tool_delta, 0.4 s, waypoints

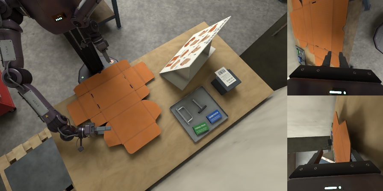R -186 844 83, 98 17 9, -16 98 -9, 82. L -220 824 518, 33 80 -51, -44 60 67, 25. Base. Camera 1786, 1 95 32, 100 -1 0

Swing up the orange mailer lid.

R501501501500500500499 L530456563519500500478 B500500500
